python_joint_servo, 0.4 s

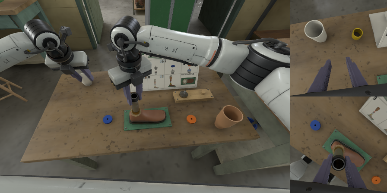R joints 84 2 -83 82 -96 96 43, 431 58 185, -1 0 -100, 60 -80 0, 34. L joints 71 55 -69 103 -116 85 51, 548 301 179, 35 5 -94, 12 -99 -1, 42. Torso joints 338. Base. Head 2 53. Camera 145 3 579, 61 2 -79, 4 -100 0
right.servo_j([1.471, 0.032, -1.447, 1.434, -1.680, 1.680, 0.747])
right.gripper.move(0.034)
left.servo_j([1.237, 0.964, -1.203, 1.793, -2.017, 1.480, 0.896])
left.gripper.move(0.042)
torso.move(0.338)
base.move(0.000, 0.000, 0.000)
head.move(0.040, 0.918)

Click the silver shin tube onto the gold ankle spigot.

right.servo_j([1.448, 0.031, -1.469, 1.431, -1.703, 1.655, 0.742])
right.gripper.move(0.055)
left.servo_j([1.236, 0.964, -1.204, 1.792, -2.018, 1.479, 0.895])
head.move(0.040, 0.917)
